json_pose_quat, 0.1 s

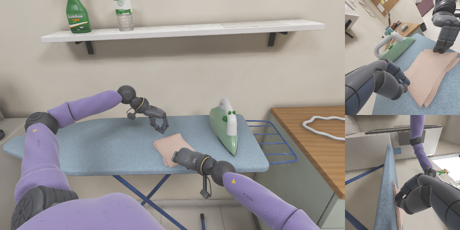R 531 261 898, 43 65 -63, -48 76 45, 0, tips 17 37 104, 26 42 106, 7 42 106. L 568 413 942, 8 -4 -100, -82 57 -9, 0, tips 16 -38 103, 26 -45 108, 7 -45 108. Camera 143 -130 1420, 58 63 -51, 72 -70 -5
{"right": {"position": [0.531, 0.261, 0.898], "rotation": [0.297, -0.165, 0.889, 0.308], "gripper": 0.000, "thumb": [0.017, 0.037, 0.104], "index": [0.026, 0.042, 0.106], "middle": [0.007, 0.042, 0.106]}, "left": {"position": [0.568, 0.413, 0.942], "rotation": [0.024, -0.462, 0.886, -0.038], "gripper": 0.000, "thumb": [0.016, -0.038, 0.103], "index": [0.026, -0.045, 0.108], "middle": [0.007, -0.045, 0.108]}}

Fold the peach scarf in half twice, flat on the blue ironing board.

{"right": {"position": [0.529, 0.268, 0.895], "rotation": [0.296, -0.166, 0.889, 0.306], "thumb": [0.018, 0.047, 0.100], "index": [0.026, 0.035, 0.102], "middle": [0.007, 0.038, 0.104]}, "left": {"thumb": [0.015, -0.038, 0.103], "index": [0.026, -0.042, 0.107], "middle": [0.007, -0.044, 0.108]}}
